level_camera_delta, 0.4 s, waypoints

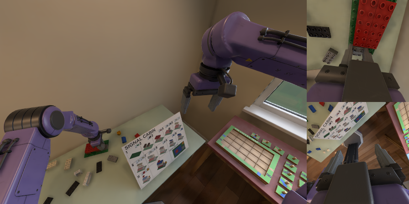R 158 251 261, 0 100 0, 99 0 11, 94. L -374 722 354, 1 100 0, -27 0 96, 30. Base. Camera 770, 0 65 76, 100 0 0

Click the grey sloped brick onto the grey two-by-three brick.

R500500500 L500517500500500500470 B500500500
